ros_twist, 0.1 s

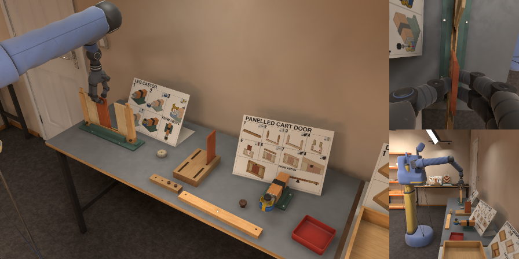R 811 61 234, -3 3 -100, -100 -3 3, 3, tips 0 -13 176, 15 12 178, -15 12 177. Base. Camera -260 -1311 1101, 69 48 -54, 56 -83 -2

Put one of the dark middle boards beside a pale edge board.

twist: {linear: {x: 0.005, y: 0.016, z: 0.008}, angular: {x: -0.01, y: 0.01, z: -0.05}}
gripper: {position: 0.000}
thumb: {thumb_x: 0.000, thumb_y: 0.000, thumb_z: 0.000}
index: {index_x: 0.000, index_y: 0.000, index_z: 0.000}
middle: {middle_x: 0.000, middle_y: 0.000, middle_z: 0.000}
cmd_vel: {linear: {x: 0.000, y: 0.000}, angular: {z: 0.00}}
